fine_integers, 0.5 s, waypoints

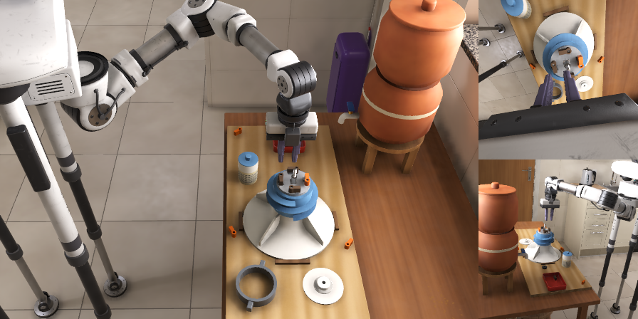R 669 -235 271, 0 0 -100, 96 -28 0, 21. Camera 325 -967 1078, 20 67 -72, 96 -29 1
66916,-23465,27081,-25096,-18845,-13,2098

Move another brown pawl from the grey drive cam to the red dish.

66011,-22846,25231,-25216,-18613,105,2098
